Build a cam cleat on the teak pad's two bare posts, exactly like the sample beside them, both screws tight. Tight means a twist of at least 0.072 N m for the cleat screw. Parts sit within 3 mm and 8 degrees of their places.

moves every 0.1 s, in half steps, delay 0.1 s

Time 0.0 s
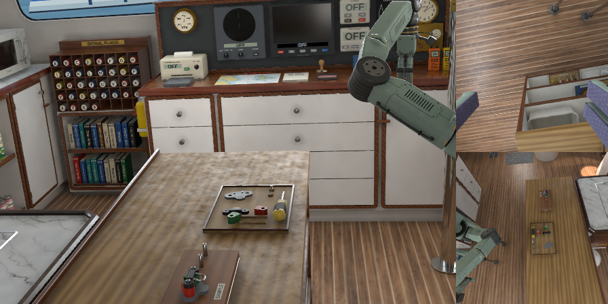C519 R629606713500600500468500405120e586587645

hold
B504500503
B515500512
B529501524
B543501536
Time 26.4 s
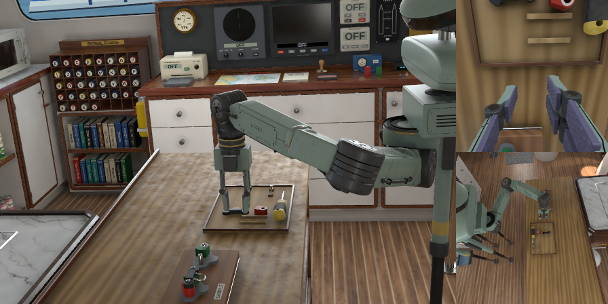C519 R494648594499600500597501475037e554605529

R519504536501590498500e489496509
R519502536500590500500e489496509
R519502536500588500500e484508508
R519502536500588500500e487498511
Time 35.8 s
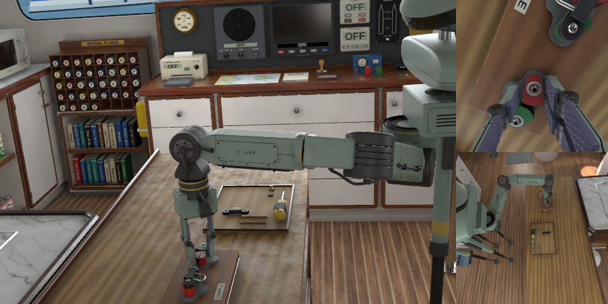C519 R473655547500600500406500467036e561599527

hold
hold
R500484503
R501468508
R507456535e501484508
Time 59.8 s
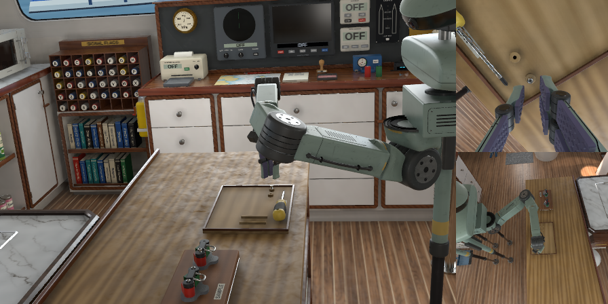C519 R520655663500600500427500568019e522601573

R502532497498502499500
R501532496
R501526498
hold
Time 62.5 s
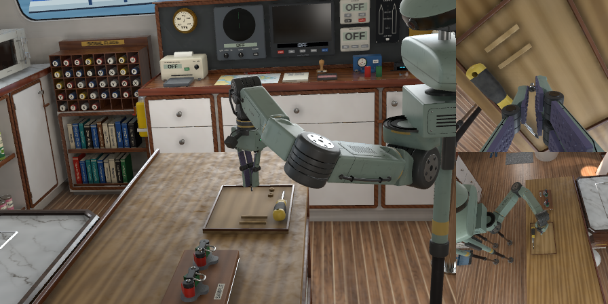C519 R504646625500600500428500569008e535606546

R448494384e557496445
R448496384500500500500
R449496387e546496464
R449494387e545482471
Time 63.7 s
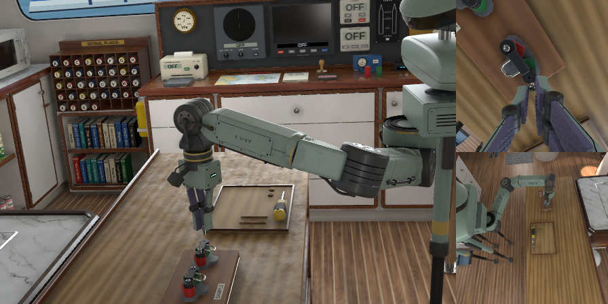C519 R476644559500600501428500569008e556606527

R499500502
hold
hold
hold
R500506500
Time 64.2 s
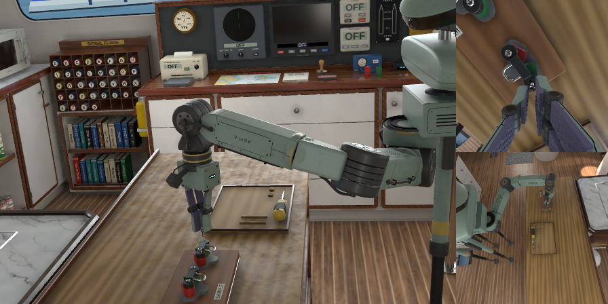C519 R475644559500600500428500569008e556606527

R503512500
R503514500
R501510498
R500510500
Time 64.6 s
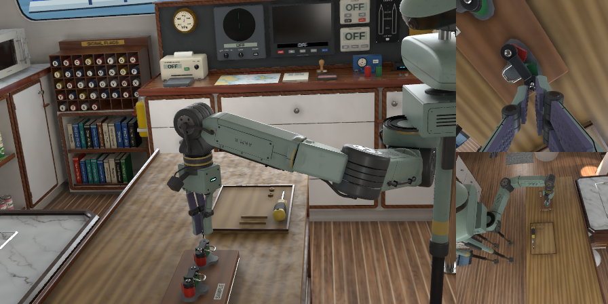C519 R476646559500600500428500569008e557607527

R500512500
R500512500
R500512500
hold
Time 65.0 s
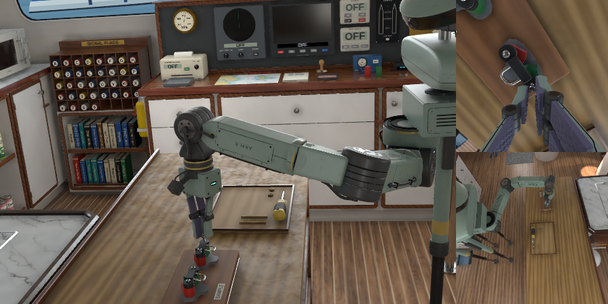C519 R476648559500600500428500569008e557608526

hold
R500494500
R500484500
R500476500
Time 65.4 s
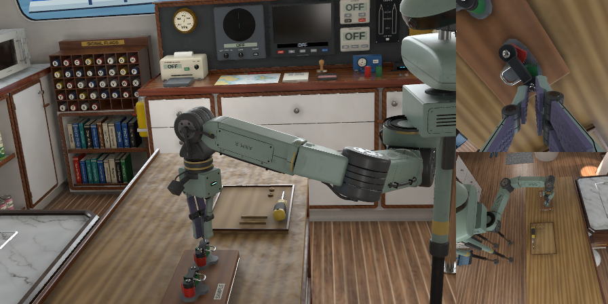C519 R476647559500600500427500569008e557608526

R500476500
R500484500
hold
hold
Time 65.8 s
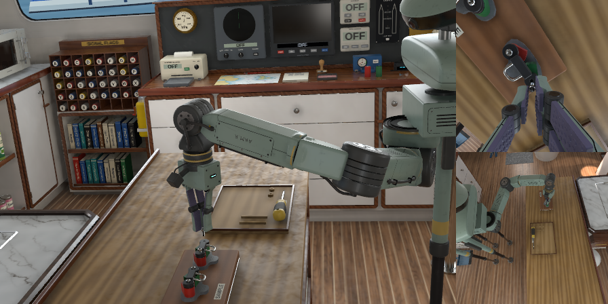C519 R476644559500600500428500569008e557606527

hold
R498508499
R500514497
R501516498
R500510500
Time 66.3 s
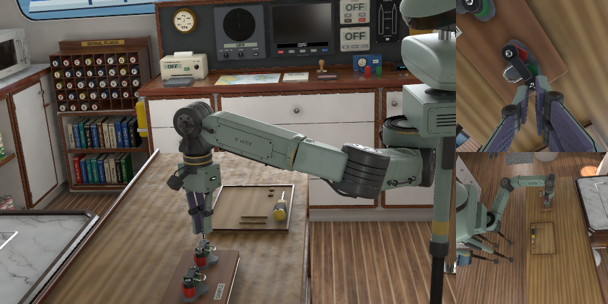C519 R476645558500600500428500569008e557606527

R500510500
R500512500
R500512500
R500512500
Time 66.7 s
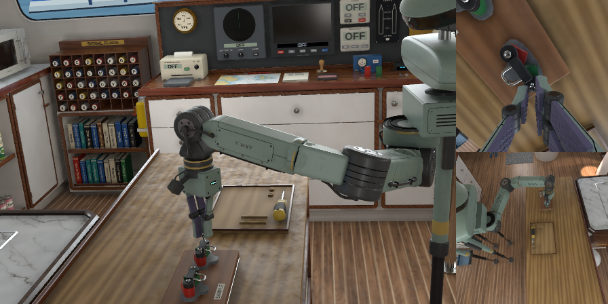C519 R476648558500600500428500569008e557607526

hold
hold
hold
R500500500500500500514
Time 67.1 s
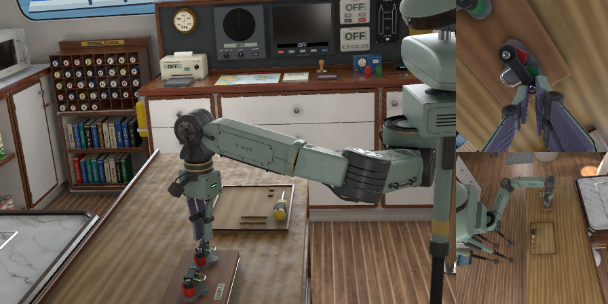C519 R476649558500600500428500569008e557608526

hold
hold
hold
hold
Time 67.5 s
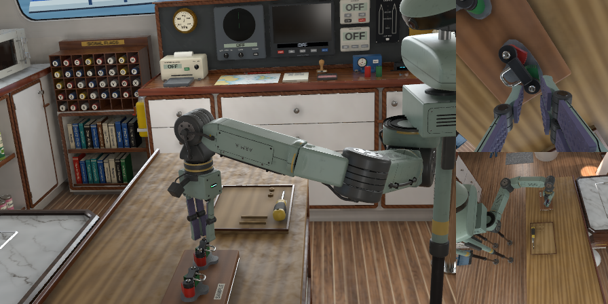C519 R476649558500600500428500569022e557608526

hold
R503486502500500500524
R507472507500498500500
R522468528500496500500
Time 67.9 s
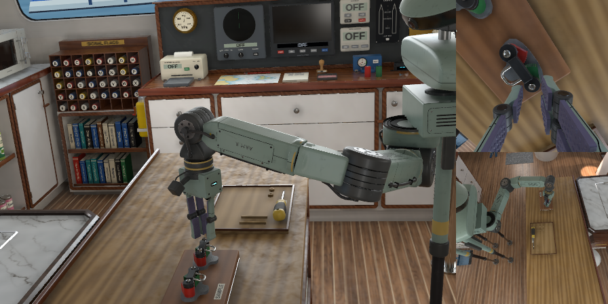C519 R476647559500600500427500569025e557608526

R540472554500492500500
R557486575500484500500
R567502588500476500500e512492497
R573512594501470498500
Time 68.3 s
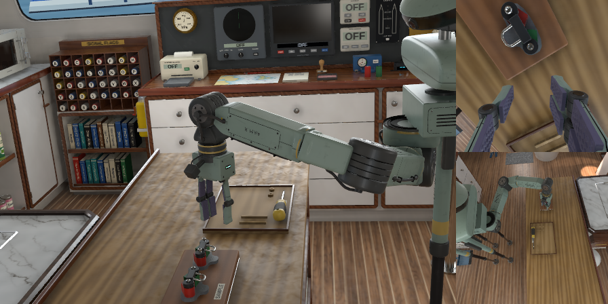C519 R485643571500600500422500562046e560604526

R572514591501466498500
R572512591501464498500
R573512594501464498500
R573512594501466498500
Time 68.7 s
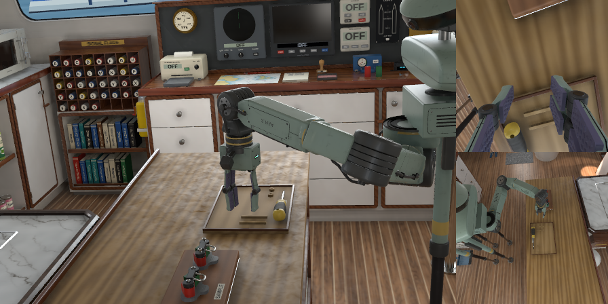C519 R500646590500600499409500541046e562600526

R574512595501466498500e479486519
R573512594501470498500e463504520
R566516590503478500500e462498525
R555522571503486500500e471490526
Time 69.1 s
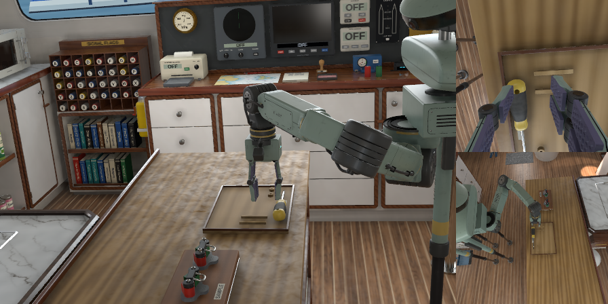C519 R515648610500600499402500520046e558596531

R538524550501492498500
R520518524
hold
hold
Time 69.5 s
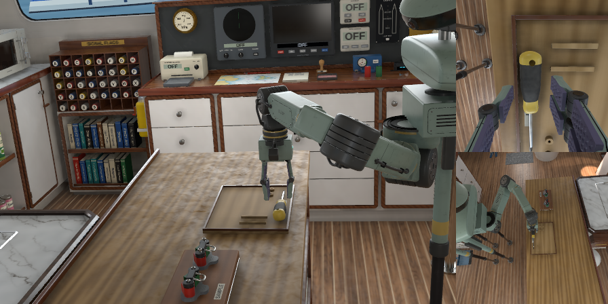C519 R521652619500600499401500515046e553594535

hold
R500526500502500501497
R501550498
R503552500
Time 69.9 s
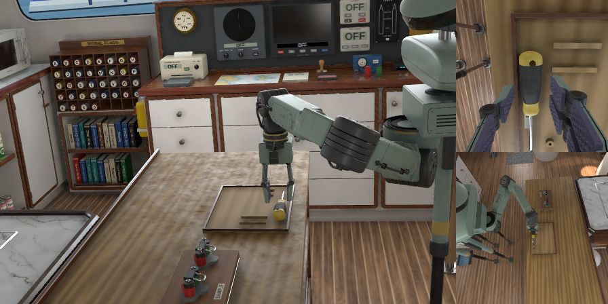C519 R522656619500600500401500515043e553595534

R501536498
R500518500
R500506500
hold
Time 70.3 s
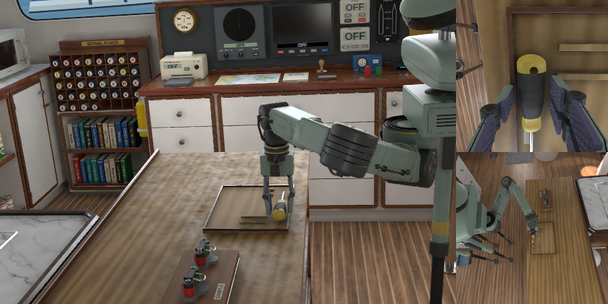C519 R522662619500600500401500515043e552598534

hold
R500498500500500500460
R500500500500500500460
R500500500500500500460
R500500500500500500462
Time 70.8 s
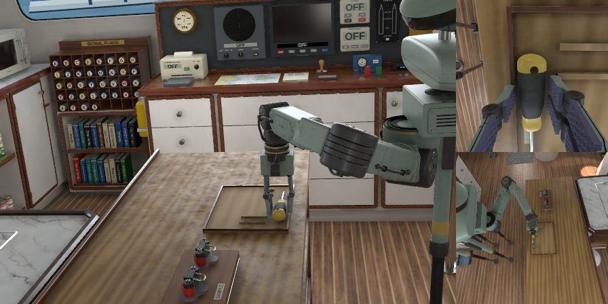C519 R522662619500600500401500515037e552598534

hold
hold
hold
hold
R500492500
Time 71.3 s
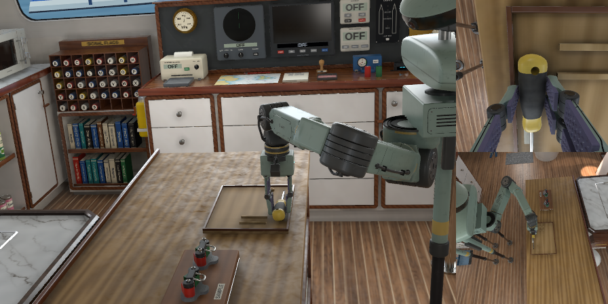C519 R522662619500600500401500515033e552598534

R500482500
R500464500497500500500
R500446500493500500500e499476514
R494420498487502501500
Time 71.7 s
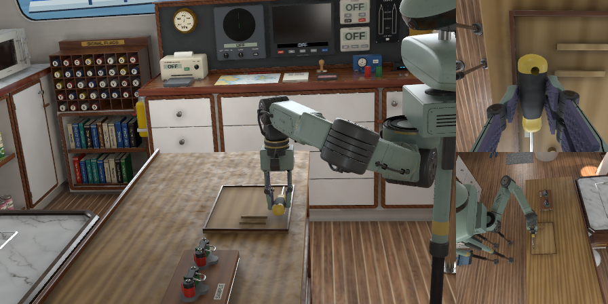C519 R522657619500600499401500515033e553596534

R486404492483504503500
R468400477478512504500
R448404460472518505500e495460534
R430422450467526508500e473494527
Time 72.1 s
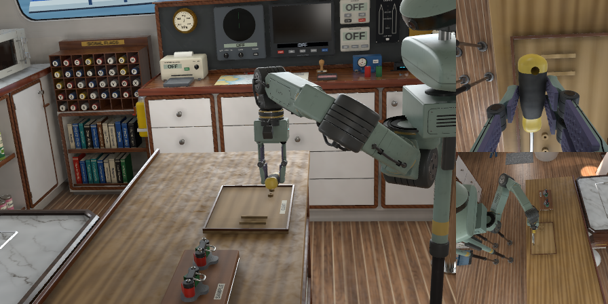C519 R517638615497599486402500521033e554586540

R417438448463534513500e468500527
R411450456463542517500e481492526
R414454462463548520500
R419458469464552523500
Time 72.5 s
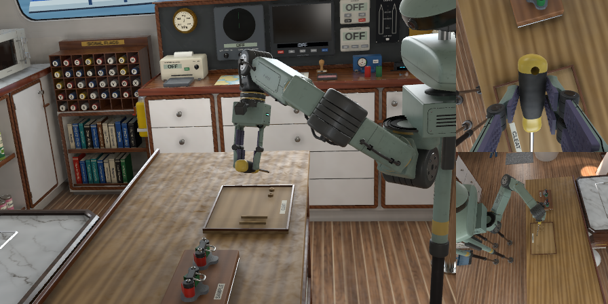C519 R500625605482592465411500545033e549584546

R427462472467554525500
R438464473469554529500
R447464474472554532500
R458470472477554535500e544528438
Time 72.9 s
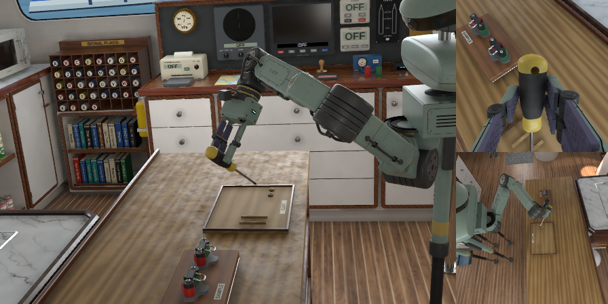C519 R486617599452576457434500575033e552582545

R466474468479556536500e540570418
R477478464483554537500e552592407
R486480458487552538500
R493482448491554540500
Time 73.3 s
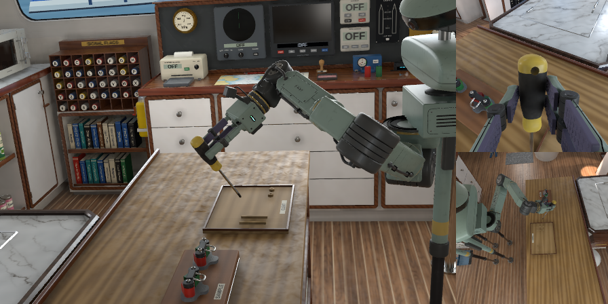C519 R480611592420554473467499595033e561593530

R499486443494554540500
R501492434499554539500
R501496427501552536500
R499500420504548532500e620656488
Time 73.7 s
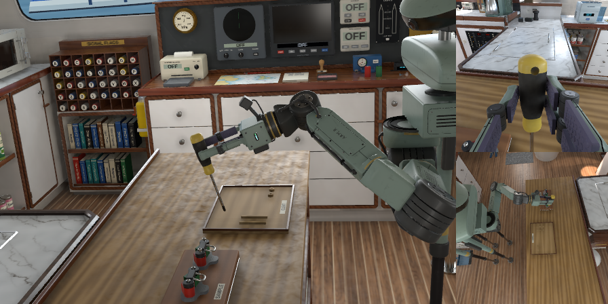C519 R480608580404529505505499600033e585623512

R496502420506544529500
R495504432508536523500
R495504442507528517500
R494504461505518511500
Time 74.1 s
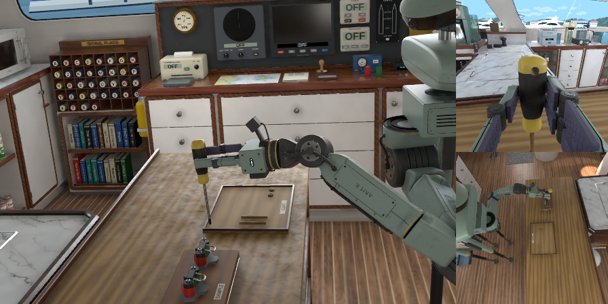C519 R479609564406510534534500594033e605650512

R495502476501512506500
R497500490e500504500
hold
hold
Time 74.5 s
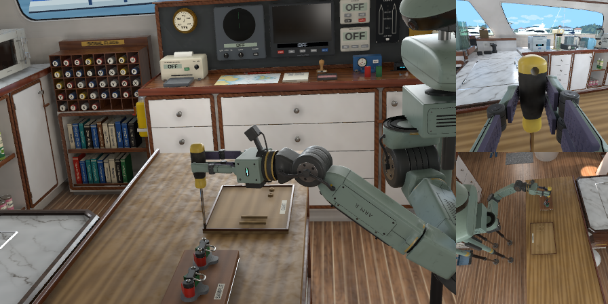C519 R479609560409506541541500591033e606656513

hold
R495508486502500501500
R492516477
R494518481
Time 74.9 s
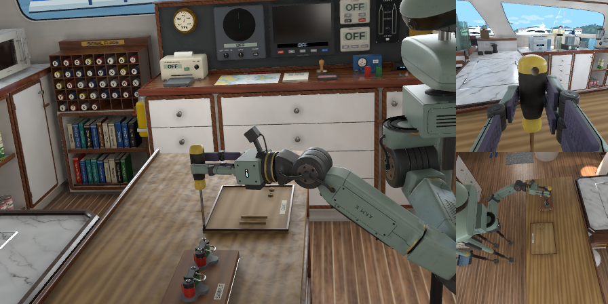C519 R478610558409506540540500591033e607656514

R497516493
R500512497
R501510498
R500510500
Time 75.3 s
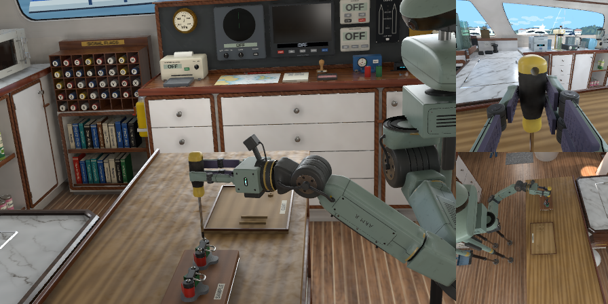C519 R478613556409505540540500591033e607659515

R499512502500500497500
R497512500
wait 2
R497504500
R496498502
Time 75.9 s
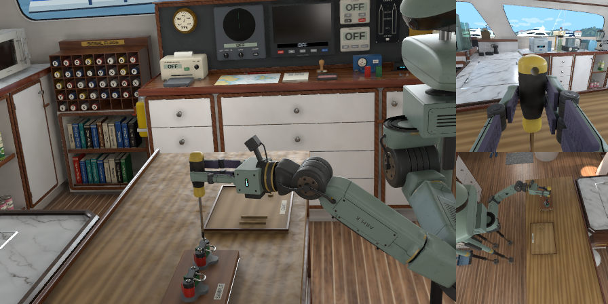C519 R478613556409504540540500592033e607660515

hold
R500498500
hold
hold
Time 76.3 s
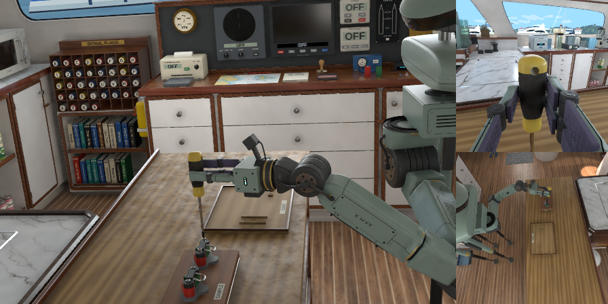C519 R478612556409506540540499591033e607659514

R501498498
R504500498
R502502497
R501506498
R500508500
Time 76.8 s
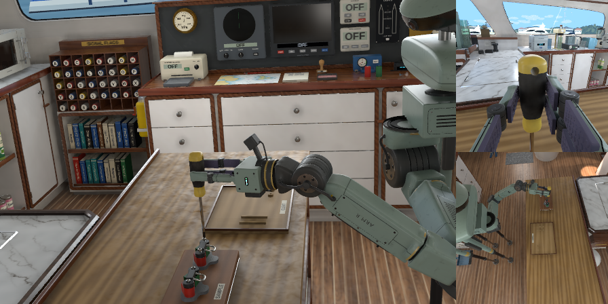C519 R478613556409506540540499591033e607659514

R500508500
hold
hold
hold
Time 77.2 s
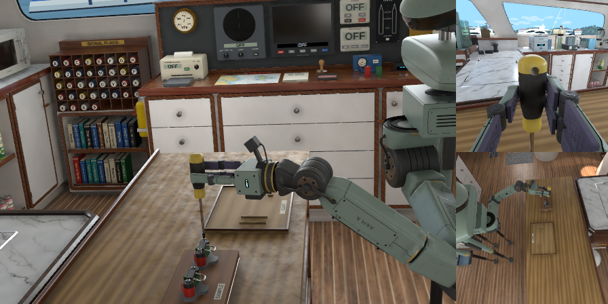C519 R478613556409505540540499591033e607660515

R499504502497500493500
R499504502493500485500
R499504502489500475500
R500502500485500467500
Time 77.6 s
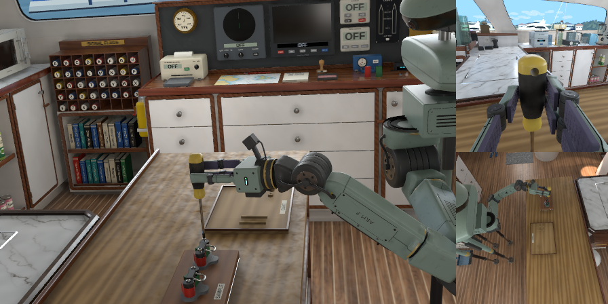C519 R478613556409511540540500592033e607657514

R499502502484502461500
R498502503484502461500
R498502503484500461500
R498502503484500461500
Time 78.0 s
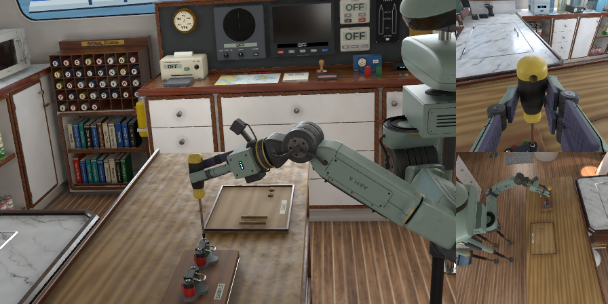C519 R478612556415538538541500591032e604638510

R498504503484500461500
R498504503482500460500
R498504503482500460500
R498506503482500460500
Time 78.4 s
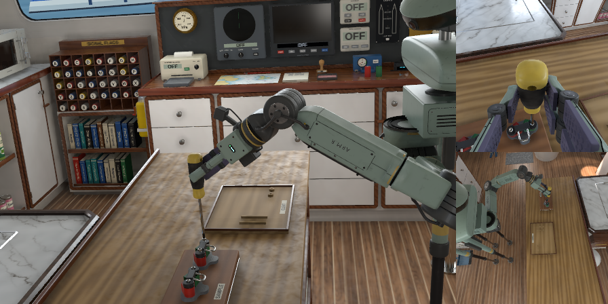C519 R477612556429563532541500591032e597618511

R496506502482500460500
R496506502481500462500
R496508502481500462500
R496508502481500462500e433448538
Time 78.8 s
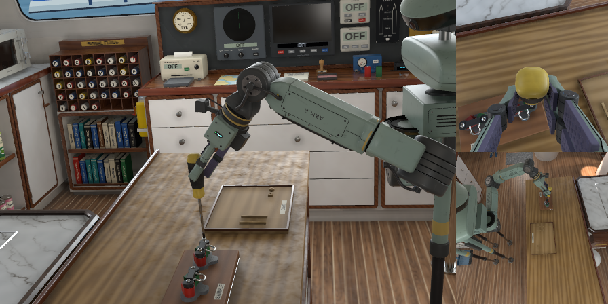C519 R476611557448582524541499591032e587602517

R496508502482500460500e423466538
R496510502482500460500e424466544
R496510502481500462500e429460550
R496510502479500460500
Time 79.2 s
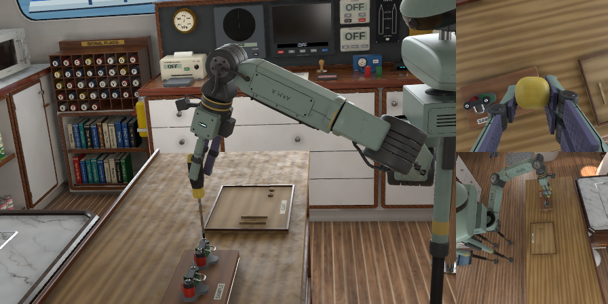C519 R476610557471595514541498591032e572593524

R496512502479500460500
R494512501483500463500
R496512499485500469500
R498514499489500477500
